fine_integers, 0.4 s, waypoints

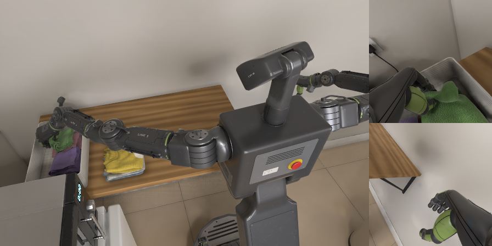R 417 -386 1001, 21 10 -97, 89 40 23, 53, tips 15 13 125, 21 81 125, 4 80 125, -12 81 122, -28 83 110. L 522 769 964, 22 7 -97, -6 -99 -8, 6, tips 11 -31 124, 22 -51 126, 4 -52 128, -13 -50 123, -28 -51 109. Base. Camera -444 397 1863, 68 -19 -71, -29 -96 -3
41685,-38560,100092,16311,25230,2930,5291,1484,1262,12478,2112,8074,12495,370,8032,12497,-1237,8077,12154,-2768,8269,10959,52184,76857,96438,-30483,1044,-3296,557,1056,-3086,12415,2170,-5075,12573,362,-5210,12767,-1284,-4999,12258,-2774,-5058,10866,0,0,0

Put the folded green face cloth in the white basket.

41698,-38538,100094,16316,25234,2944,5266,1492,1262,12453,2116,8078,12492,373,8038,12493,-1304,7999,12216,-2762,8285,10956,52183,76736,96380,-30403,1042,-3234,5751,1569,-789,12383,2023,-8100,12539,452,-8283,12540,-1177,-7850,12151,-2908,-8156,10998,5,17,2
